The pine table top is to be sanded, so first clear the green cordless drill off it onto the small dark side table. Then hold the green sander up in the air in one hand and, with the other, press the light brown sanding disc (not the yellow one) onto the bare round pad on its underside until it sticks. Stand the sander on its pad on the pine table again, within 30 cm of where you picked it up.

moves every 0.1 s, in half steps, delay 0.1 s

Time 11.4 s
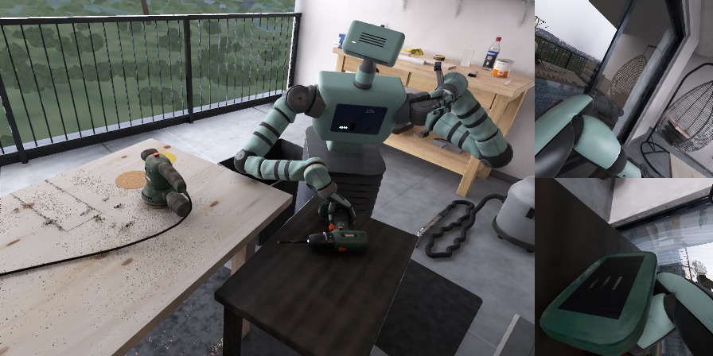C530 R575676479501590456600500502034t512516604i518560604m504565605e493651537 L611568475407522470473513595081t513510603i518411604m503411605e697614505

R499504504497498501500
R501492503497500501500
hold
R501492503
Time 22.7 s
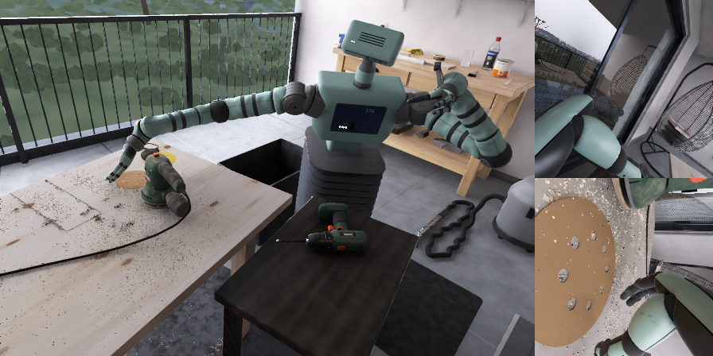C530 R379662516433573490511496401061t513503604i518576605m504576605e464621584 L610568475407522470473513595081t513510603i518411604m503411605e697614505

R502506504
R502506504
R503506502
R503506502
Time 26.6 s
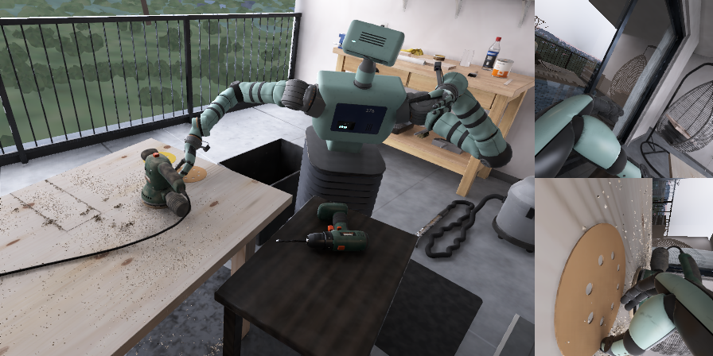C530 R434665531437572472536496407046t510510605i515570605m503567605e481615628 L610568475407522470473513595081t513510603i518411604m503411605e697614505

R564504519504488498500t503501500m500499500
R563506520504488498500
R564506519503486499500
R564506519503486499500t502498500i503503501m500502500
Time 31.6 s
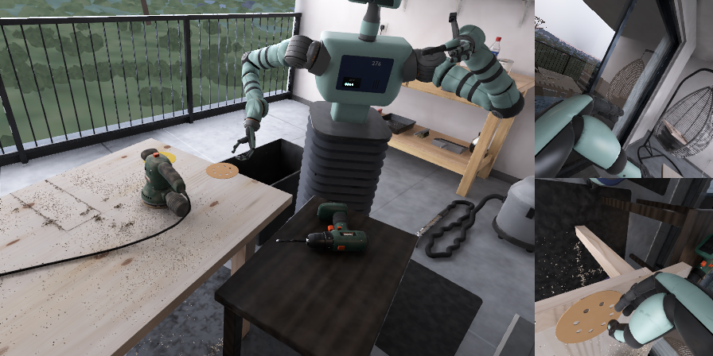C530 R484657557422543454562566458016t514527602i517554604m503558604e495590650 L610536475407522470473513595081t513510603i518411604m503411605e701577521

R516522515527472539500
R508516510528470540500
R504514508527470542500
R503512507526472541500
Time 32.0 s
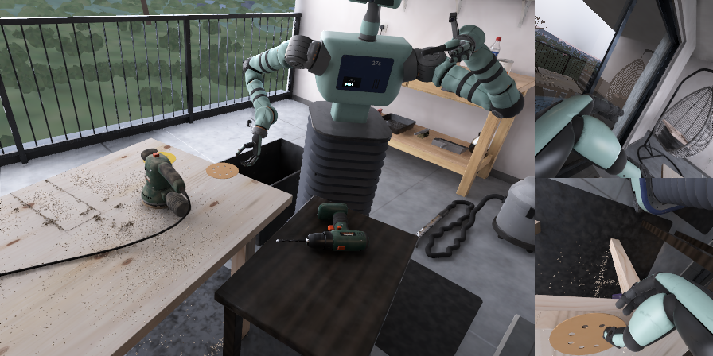C530 R487662560423529444543589486028t513519604i517559606m503560605e493594647 L610536475407522470473513595081t513510603i518411604m503411605e701577521

R501510506525474538500
R496510499521478530500
R489510491515482524500
R481510482510490514500
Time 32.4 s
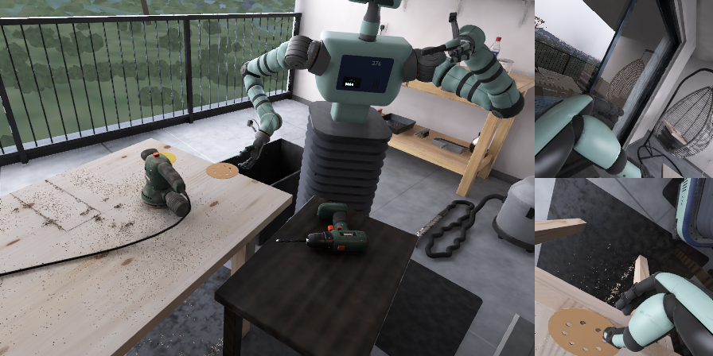C530 R486664560428519433518598508028t513519604i517559606m503560605e491598642 L610536475407522470473513595081t513510603i518411604m503411605e701577521

R477506477506496506500
R478502478
R482500483
R488498489
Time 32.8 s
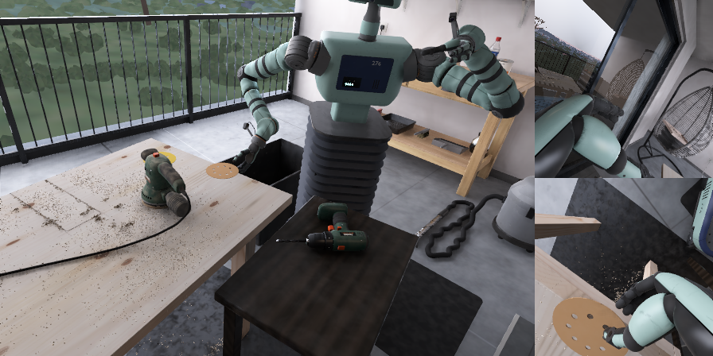C530 R481666555429518431513598513028t513519604i517559606m503560605e488599638 L610536475407522470473513595081t513510603i518411604m503411605e701577521

R494496494
R499496497
hold
hold
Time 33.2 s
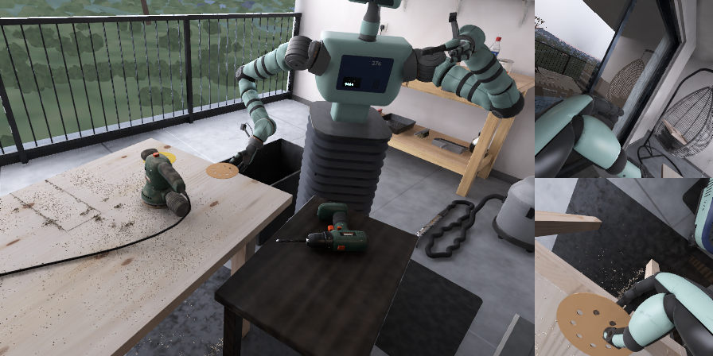C530 R480666553429518432513598513028t513519604i517559606m503560605e487599637 L610536475407522470473513595081t513510603i518411604m503411605e701577521

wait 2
R501498503
hold
R500498500
hold
R502498501
hold
Lt504498501i500498499
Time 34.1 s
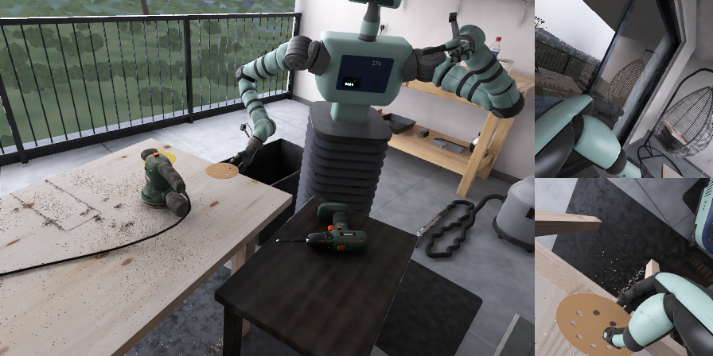C530 R480667553429518432513598513028t513519604i517559606m503560605e487599636 L610536475407522470473513595081t513510603i518411604m503411605e701577521

Lt528480501i501489495m500493499
Lt548454491i502481490m500482495
Lt546431474i504472480m500472490
Lt516423461m500473487
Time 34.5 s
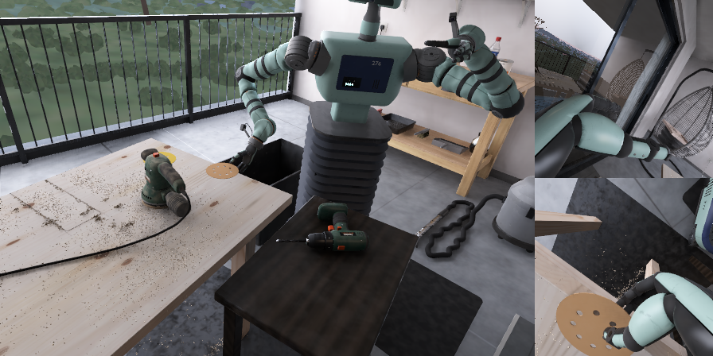C530 R480667553429518432513598513028t513519604i517559606m503560605e487599636 L610536475407522470473513595074t549485602i519399598m503399603e701577521

Lt491441466m500481488
Lt482467481m500489491
Lt487487493i501496495m500493493
Lt491495498
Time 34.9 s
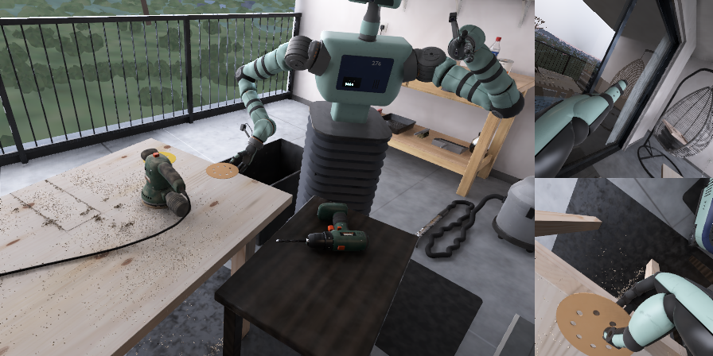C530 R480667553429518432513598513028t513519604i517559606m503560605e487599636 L610536475407522470473513595025t553417565i522384587m503374589e701577521

Rt500505500i500493499m500495500 Lt494497499
hold
Ri500494500m500495500
Rt500504500i500496500m500495500 Li500497496
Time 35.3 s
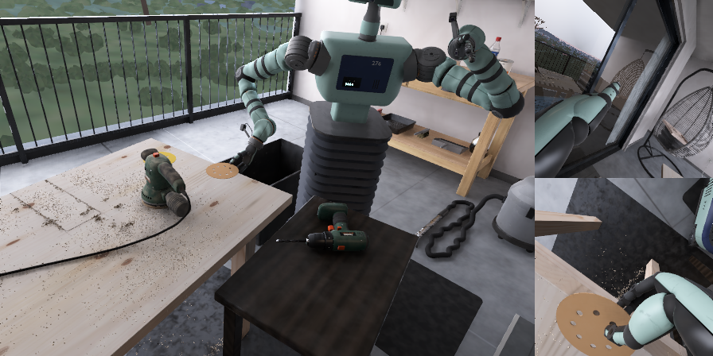C530 R480667553429518432513598513018t513523604i517553605m503555605e487599636 L610536475407522470473513595023t546413563i522383586m503372586e701577521

Ri500496500m500495500
Rt500503500i500495500m500495500
Rt500503500i500495500m500495500
Rt500504500i500495500m500495500
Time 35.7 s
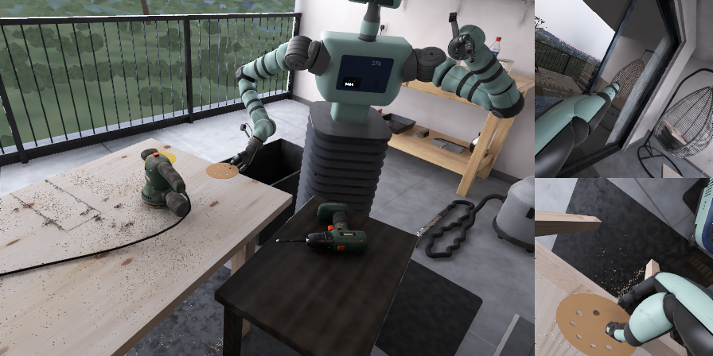C530 R480667553429518432513598513010t513526604i517548605m503550605e487599636 L610536475407522470473513595024t546413563i522383585m503372586e701577521

Rt500504500i500494500m500495500
Rt499504500i500495500m500495500
Rt499504500m500495500
Rt500504500
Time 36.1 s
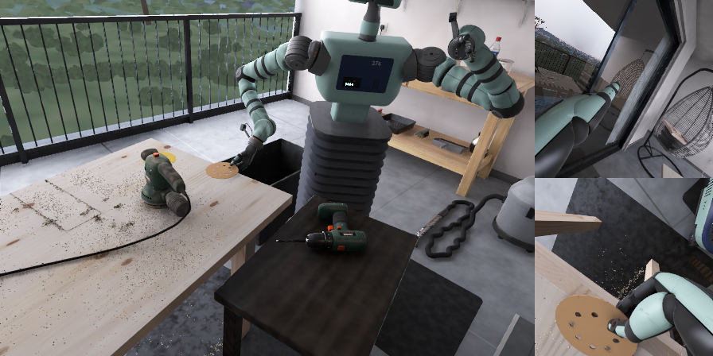C530 R480667553429518432513598513000t513531604i517543606m503544605e487599636 L610536475407522470473513595024t546413563i522383585m503372586e701577521

Rt500503500
Rt501505498i500494498m500498499
Rt501511495i499490496m501496497
Rt502516494i499488495m501495497
